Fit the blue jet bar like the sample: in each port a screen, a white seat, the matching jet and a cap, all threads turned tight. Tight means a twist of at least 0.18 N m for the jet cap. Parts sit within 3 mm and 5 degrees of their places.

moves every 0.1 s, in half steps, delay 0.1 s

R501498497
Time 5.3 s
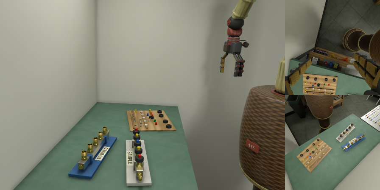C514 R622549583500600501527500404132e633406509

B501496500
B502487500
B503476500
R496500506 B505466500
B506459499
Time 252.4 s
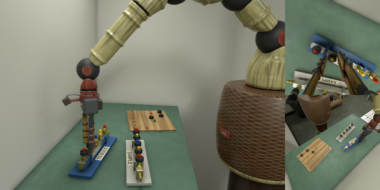C514 R452600463500600500462500592036e529459473

R503496501500394500500
R504496500500390500500
R504496500498390501500
R503496501498390501500
R501496502500392500500
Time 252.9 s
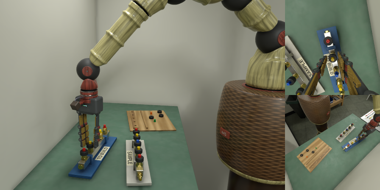C514 R452600463500600500403500525036e529459473

R501496502500392500500
R503496501500390500500
R503496501500390500500
R503496501500390500500
R501496502500390500500
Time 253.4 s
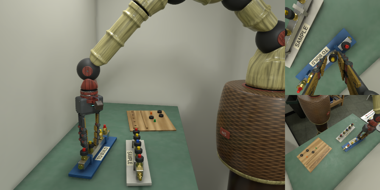C514 R452600463500600500429500430036e529459473

R503498501499390498500
R502498499499398498500
R502496499498436501500
R503496501
hold
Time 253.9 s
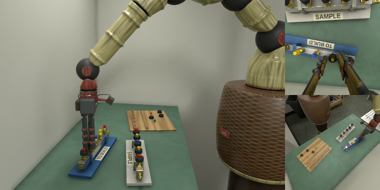C514 R452600463500600500510500400036e529459473

R503496501500500500484
hold
hold
hold
hold
hold
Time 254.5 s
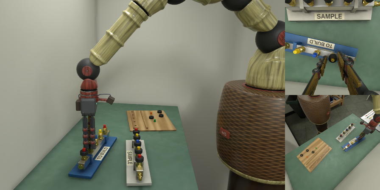C514 R452600463500600500511500401035e529459473

hold
hold
hold
hold
R501496502500506500490
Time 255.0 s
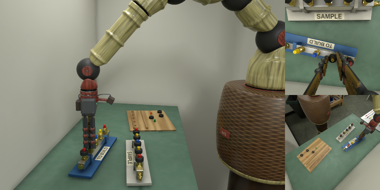C514 R452600463500600500511500401027e529459473

R501496502500538500500
R503496501500572500500
R503496501500588500500
R503496503502592499500
R503496503502592499500
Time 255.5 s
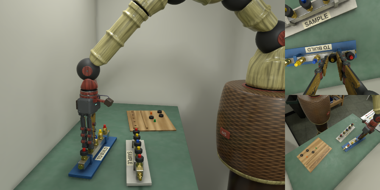C514 R452600463500600500459500409027e529459473

R503496503502592499500
R503496503502590499500
R503496503502590499500
R503496503502590499500
R503496503502590499500
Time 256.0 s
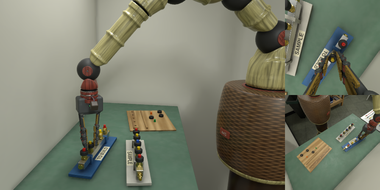C514 R452600463500600499404499471027e529459473

R503496503502584499500
R503496503502578499500
R503496503502570499500
R503496503502564499500
R503496503500562500500
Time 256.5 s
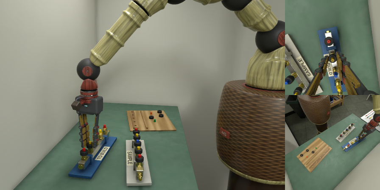C514 R452600463500600500407500536027e529459473

R503496503500560500500
R503496503500558500500
R503496503500552500500
R503496503500534500500
hold
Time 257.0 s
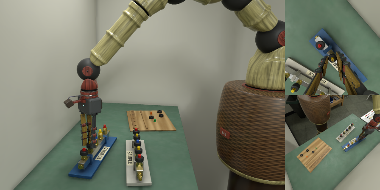C514 R452600463499600500436500577028e529459473

hold
R503496501500502500510
hold
hold
hold
hold
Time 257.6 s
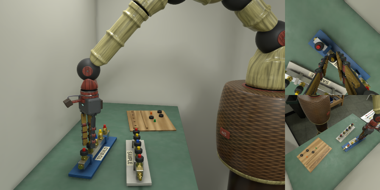C514 R452600463500600500440500580028e529459473

hold
hold
hold
R503472501
R506448509500496500500
R519442537500476500500
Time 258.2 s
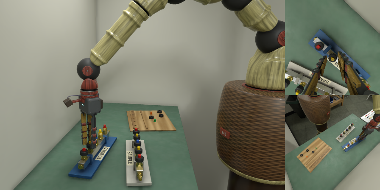C514 R452599463500600500441500581037e529458473

R539458569499458498500
R548476591499448498500
R549490601500446500500
R552498602500448500500
R551496600502448499500
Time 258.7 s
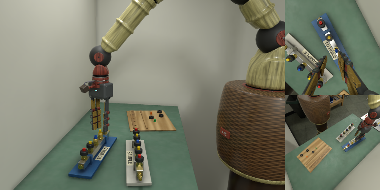C514 R461590481499600500416500554037e536446484

R551496600502446499500
R552496597501446497500
R552498597501446497500
R551496598500446500500
R553496599500448500500
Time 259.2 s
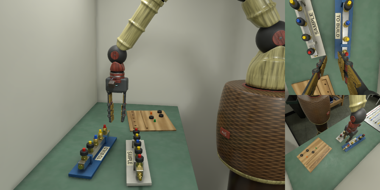C514 R474590509500600500400500507037e542440499

R553496599502448499500
R552496597502446499500
R552498597502446499500
R551496598502448499500
R551496598502448499500
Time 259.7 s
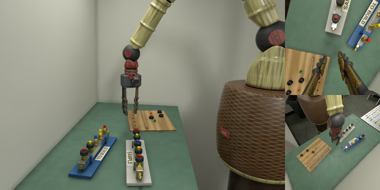C514 R488590536500600499409499458037e548438515

R551496598502446499500
R552498597502446499500
R552498597500448500500
R552500597501448502500
R551506598503446501500
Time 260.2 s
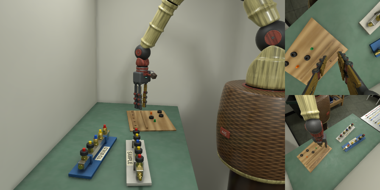C514 R501590564500600499440499420037e556438530

R550516596502446499500
R546532587502446499500
R540546579502448499500
R531556554502448499500
R519556531503448501500
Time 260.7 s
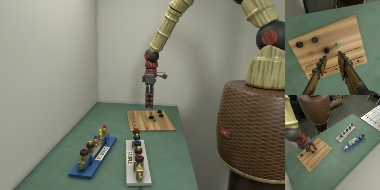C514 R514598589500600499486499401037e561446546

R511544511503456501500
R503530501503470501500
R501512497503484501500
R503502497
hold
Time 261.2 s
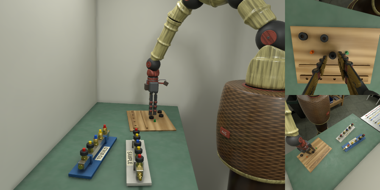C514 R516609593500600500520500402037e560454551

hold
hold
hold
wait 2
R503496497
hold
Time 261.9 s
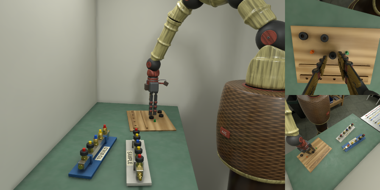C514 R516609594500600500520500402037e560454551

hold
hold
R501508497
R501518497
R502524499
R502520499
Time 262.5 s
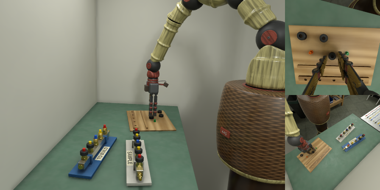C514 R516611593500600500520500402037e559456551

R504516498
R504508498
hold
hold
R502496499500500500486
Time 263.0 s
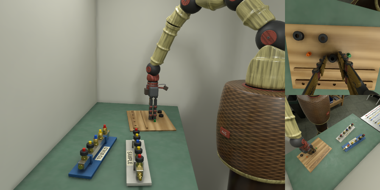C514 R516615593500600500520500402037e558459552

hold
hold
hold
hold
hold
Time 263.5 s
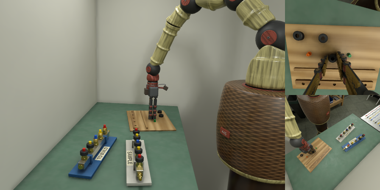C514 R516615593500600500520500402028e558459552

hold
hold
R501496497500500500494
hold
hold
hold
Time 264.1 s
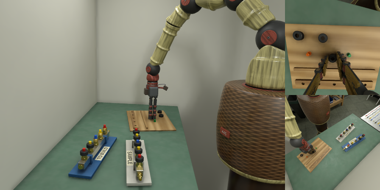C514 R516615593500600500520500402027e558459552

hold
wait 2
R503474497
R499446492500496500500
R488422477500476500500
R480414456500454500500
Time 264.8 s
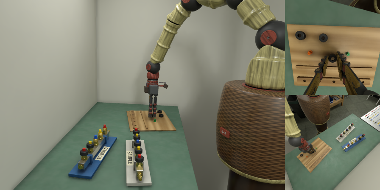C514 R515610593500600500521500402027e559455551

R470420437500444500500
R460434423497442499500
R457452414497442499500
R452464409498442501500
R451476406498442501500
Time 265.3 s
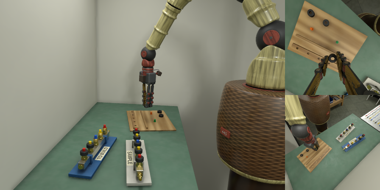C514 R505591573500600500569500427027e557439533

R450482404498442501500
R452490403498444501500
R452492403498444501500
R452496403498442501500
R449496402498442501500
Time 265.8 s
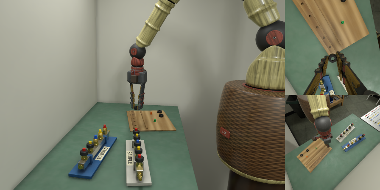C514 R492589550500600500595500468027e551437521

R449496402498444501500
R450496404499444503500
R450496404499442503500
R452496403498442501500
R452496403498444501500
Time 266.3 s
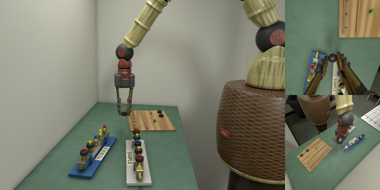C514 R478588523500600501598500521027e544439506

R450498404498444501500
R450498404498442501500
R450496404498442501500
R453496405498444501500
R454498408499444503500
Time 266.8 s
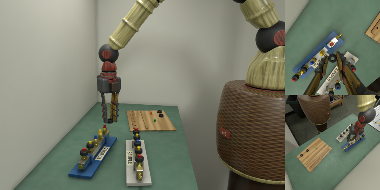C514 R464589497501600501573499569027e537444492

R462504423499444503500
R472510440498444501500
R483516464498454501500
R493520483498468501500
R500512496498484501500
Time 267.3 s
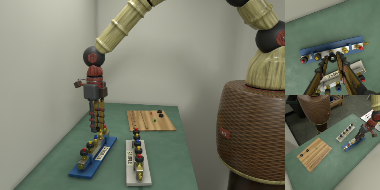C514 R454591478501600501530499595027e532451481

hold
hold
hold
R503498501
hold
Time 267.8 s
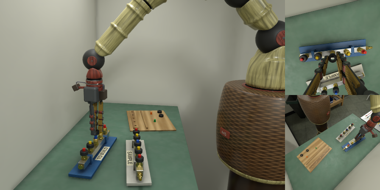C514 R454593477500600500523500597027e532452481

hold
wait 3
R504496500
hold
R503496501
hold
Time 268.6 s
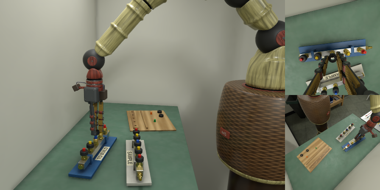C514 R454593478500600500523500597027e532452481

hold
R502498499
R502502499
R502512499
R502520499
R502520499
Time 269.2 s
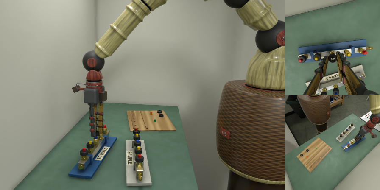C514 R454595478501600500523500597027e531453481

R502514499
R504510500
R504506500
R502500499
hold
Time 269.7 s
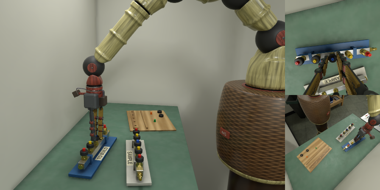C514 R454599478500600500523500597027e530456481

hold
R503498501501544502500
R503498501501590502500
R503498501500608500500
R503498501500610500500
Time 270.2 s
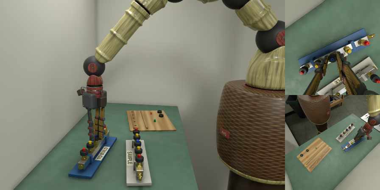C514 R454599478500600500562500579027e530456481

R503498501500610500500
R503498501500610500500
R503498501502610499500
R503498501502610499500
R503498501500610500500
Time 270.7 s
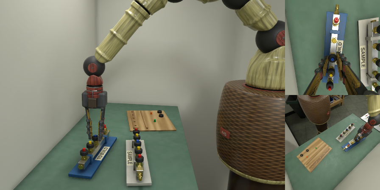C514 R454599478500600500599500488027e530456481

R503498503500610500500
R503498503500610500500
R505498502500610500500
R504498500500610500500
R504498500500608500500
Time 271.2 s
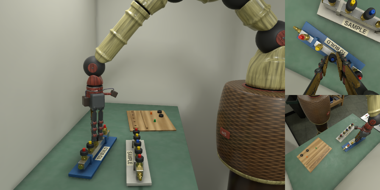C514 R454599478500600500531500405027e530456481

R504498500500608500500
R504498500500610500500
R504498500500610500500
R504498500500610500500
R504498500500610500500
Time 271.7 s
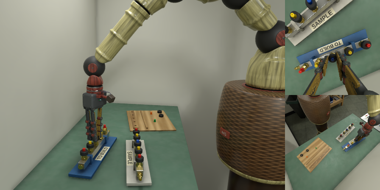C514 R454600478500600500435500424027e530456481

R504498500500610500500
R504498500500610500500
R504498498500610500500
R504498498502610499500
R504498498502610499500
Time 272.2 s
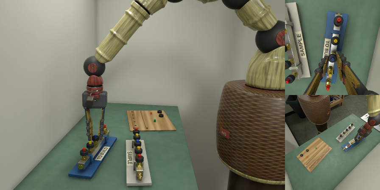C514 R454600478500600500400500507027e530456481

R504498498500610500500
R504498498500610500500
R502498499500608500500
R502498499500602500500
R502498499500564500500
